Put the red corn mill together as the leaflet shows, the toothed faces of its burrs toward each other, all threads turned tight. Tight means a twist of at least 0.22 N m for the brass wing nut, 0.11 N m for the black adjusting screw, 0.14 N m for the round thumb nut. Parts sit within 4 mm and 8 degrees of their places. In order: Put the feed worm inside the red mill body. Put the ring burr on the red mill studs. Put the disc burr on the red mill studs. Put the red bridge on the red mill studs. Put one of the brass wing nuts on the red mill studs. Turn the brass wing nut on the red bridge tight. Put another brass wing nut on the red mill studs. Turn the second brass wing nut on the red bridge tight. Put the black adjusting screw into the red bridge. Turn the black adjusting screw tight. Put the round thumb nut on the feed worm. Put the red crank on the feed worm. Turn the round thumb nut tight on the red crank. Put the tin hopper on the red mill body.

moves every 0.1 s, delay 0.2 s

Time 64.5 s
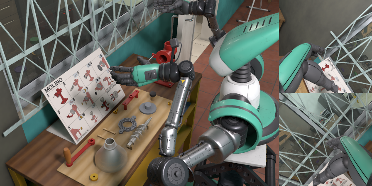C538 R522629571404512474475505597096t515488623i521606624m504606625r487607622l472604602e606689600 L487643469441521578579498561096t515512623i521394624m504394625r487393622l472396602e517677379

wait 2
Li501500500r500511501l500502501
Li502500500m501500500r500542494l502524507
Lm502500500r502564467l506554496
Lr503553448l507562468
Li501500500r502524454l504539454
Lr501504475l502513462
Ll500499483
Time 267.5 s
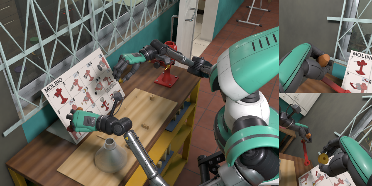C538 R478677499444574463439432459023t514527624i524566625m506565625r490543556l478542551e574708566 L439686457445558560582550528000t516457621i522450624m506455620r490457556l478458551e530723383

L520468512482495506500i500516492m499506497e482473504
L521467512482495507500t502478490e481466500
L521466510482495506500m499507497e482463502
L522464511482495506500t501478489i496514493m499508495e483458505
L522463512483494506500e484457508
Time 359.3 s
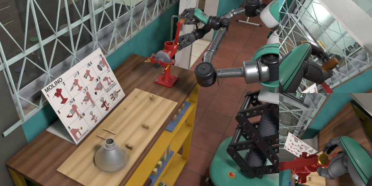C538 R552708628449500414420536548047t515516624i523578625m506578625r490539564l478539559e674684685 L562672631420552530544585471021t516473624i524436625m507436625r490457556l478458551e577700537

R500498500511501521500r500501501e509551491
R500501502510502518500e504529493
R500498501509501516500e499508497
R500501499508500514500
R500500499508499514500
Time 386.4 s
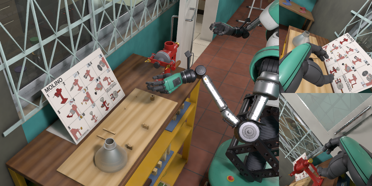C538 R614703658430500428433465565046t515516624i524577625m506578625r490540566l479539560e721657670 L511700517418534546549499587046t515484624i524423626m506423625r490460566l478461560e611728462

B497556513
B497555513
B497552512
B498546511
B499538509
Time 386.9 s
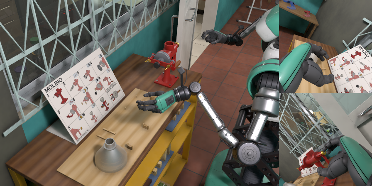C538 R597703629433500425430465562046t515516624i524577625m506578625r490540566l479539560e704657647 L500700484416534543545499589046t515484624i524423626m506423625r490460566l478461560e602728434

B499528507
B499516504
hold
hold
hold
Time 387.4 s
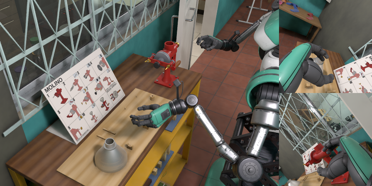C538 R589703616435500424429465561046t515516624i524577625m506578625r490540566l479539560e696657636 L496700469415534541543499590046t515484624i524423626m506423625r490460566l478461560e599728422

hold
hold
hold
hold
hold
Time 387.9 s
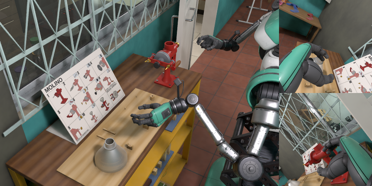C538 R590703616435500424429465561046t515516624i524577625m506578625r490540566l479539560e696657636 L496700470415534541543499590046t515484624i524423626m506423625r490460566l478461560e599728422

hold
hold
hold
Lt500502501i500496501m500503499
Lt499510501i497487501m499517490
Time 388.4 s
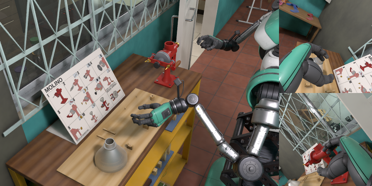C538 R590703617435500424429465561046t515516624i524577625m506578625r490540566l479539560e696657636 L496700470415534541543499590046t515484624i524423626m506423625r490460566l478461560e599728422

Lt500520501i495479500m499531471
Lt500524498i494479498m500529460
Lt500519497i494484497m501515464
Lm501504477
Lt500504499
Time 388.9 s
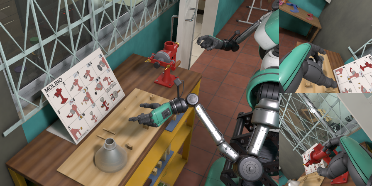C538 R590703617435500424429465561046t515516624i524577625m506578625r490540566l479539560e696657636 L496700470415534541543499590066t515508624i517398625m506456586r490460566l478461560e599728422

Lm500501495
L500500499t500493502i499502501
L500503489502502499500t500487502i499507502
L501507477505505498500t500485501i500511502
L499514465508508497500t500489500i500512501
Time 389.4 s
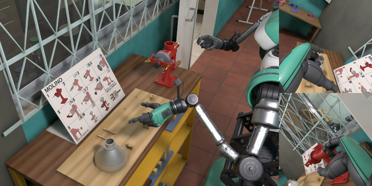C538 R590703617435500424429465561046t515516624i524577625m506578625r490540566l479539560e696657636 L496700469416534542544498590064t515506625i515398625m506457574r490460566l478461560e601728421

L495521457509511497500t500498499i500507499
L488527455509512500500t500498500e533502492
L482529458507511503500t500495500i500496499e524496491
L475531466504510507500t501481499i501510501m500500498r500500498l501499498
L469531474501509510500t500497500i500504500m501500500r500500501l501500500
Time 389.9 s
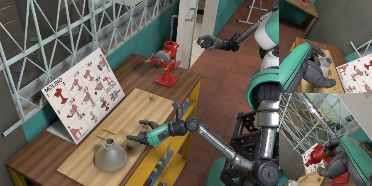C538 R590703617435500424429465561046t515516624i524577625m506578625r490540566l479539560e696657636 L491712448427528562561485578046t515494625i515408626m506457574r490460566l478461560e616730418

L469529485498507510500t501488499i501518499m500500498r500500498l500500498
L472524495497506509500t500510500i500496499m500500501r500500501l500500501
L478518504497504507500
L484514508498503505500
L491507507
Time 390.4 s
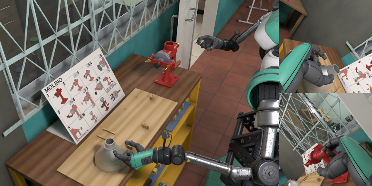C538 R590703617435500424429465561046t515516624i524577625m506578625r490540566l479539560e696657636 L478724443431519570570496571040t516491624i515415626m506457574r490460565l479461559e612726415

L497502504499500501500
hold
hold
L493502506
L487504513
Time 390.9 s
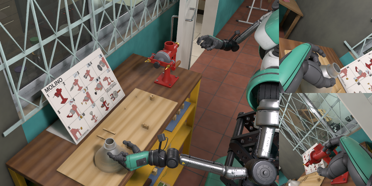C538 R590703617435500424429465561046t515516624i524577625m506578625r490540566l479539560e696657636 L476726445431518570571499570045t515495624i515412625m506457574r490460566l479461560e610727417

L485505516
L487505514
L490504511
L492503508
L493502506
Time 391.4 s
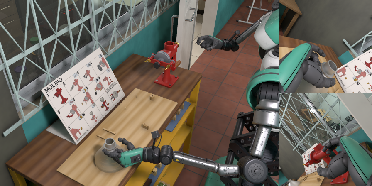C538 R590703617435500424429465561046t515516624i524577625m506578625r490540566l479539560e696657636 L470728452431518570571499570045t515495624i515412625m506457574r490460566l479461560e603731423

L494502505
hold
hold
hold
Lt500493500i500505500
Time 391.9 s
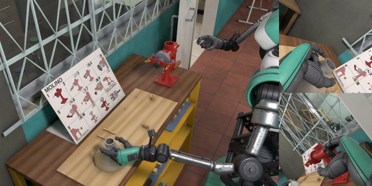C538 R590703617435500424429465561046t515516624i524577625m506578625r490540566l479539560e696657636 L467729454431518570571499570045t515495624i515412625m506457574r490460566l479461560e601732425

hold
Li500505500
Lt500496500i500505500
Lt500497500i500505500
Lt500497500i500505500
Lt500497500i500505500
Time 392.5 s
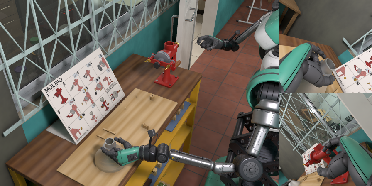C538 R590703617435500424429465561046t515516624i524577625m506578625r490540566l479539560e696657636 L467729454431518570571499570033t515486624i515420625m506457574r490460566l479461560e601732425

Lt500496500i500505500
Li500505500
Lt500496500i500505500
Lt500496500i500505500
Lt500496500i500505500
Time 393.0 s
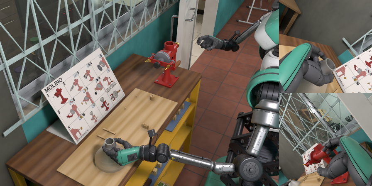C538 R590703617435500424429465561046t515516624i524577625m506578625r490540566l479539560e696657636 L467729454431518570571499570025t515482624i515427625m506457574r490460566l479461560e601732425

Lt500496500i500505500
Lt500494499i500507499
Lt501478494i502522493m500500498r500500498l500500498
L500500501t503463487i505535485m500500497r500500497
Lt504460484i507538481m500500497l501500497
Lt504459484i507540481m500500497r500500497
L500499500m500500497r500500497l501499498
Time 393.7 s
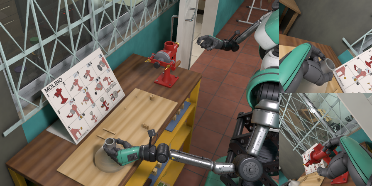C538 R590703617435500424429465561046t515516624i524577625m506578625r490540566l479539560e696657636 L467729454431518570571499570019t516478624i516431625m506456571r490460563l479461557e601732425

Lm500500497l501500498
Lm500500497r500500497l500500498
L500497500
L500492500m500500497r500499497l500500498
L501483500501501501500
L502474500t505459483m500500497r500499498l500499498e498489489
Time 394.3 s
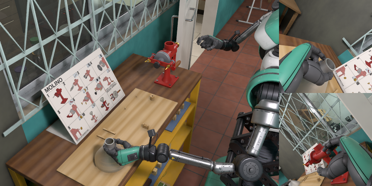C538 R590703617435500424429465561046t515516624i524577625m506578625r490540566l479539560e696657636 L467728454431518570571499570019t514478624i515431625m506456567r490460559l479460554e601732425

L507467500501503505500e502487485
L514463502501507511500
L520462506500508518500t508459483m500499499r500499499l500499499
L524464510498507523500
L526468515496504525500
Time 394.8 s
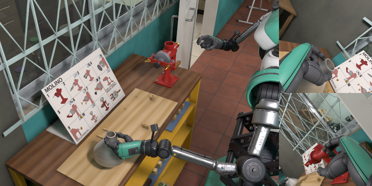C538 R590703617435500424429465561046t515516624i524577625m506578625r490540566l479539560e696657636 L471714455434510575575505565019t512478624i515431625m506456564r490459557l478459552e603726418

L527471520496502526500r499499499
L527475524496500527500
L527478528496499527500
L528480531495497527500
L528482533495495526500
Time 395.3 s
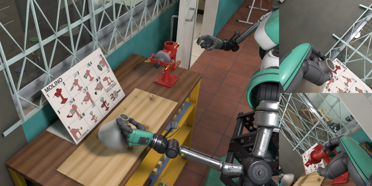C538 R590703617435500424429465561046t515516624i524577625m506578625r490540566l479539560e696657636 L484699464438487578568542561019t515478624i515431625m506455563r490458556l478459551e610737427

L528483534494493525500
L528482537490492523500
L528483539487491521500
L528483540485491520500
L527485541484490519500
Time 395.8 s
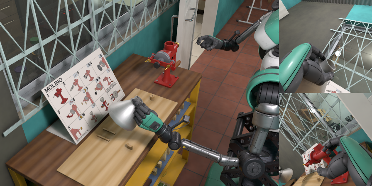C538 R590703617435500424429465561046t515516624i524577625m506578625r490540566l479539560e696657636 L498689480439470574536572559019t518478624i515432625m506455563r490458556l478459551e613747444

L525485542484489519500t500459483r500499500
L524487542484489519500
L523487543483489518500
L521488543483488517500e498503515
L520488544483488517500t498459483e496503515
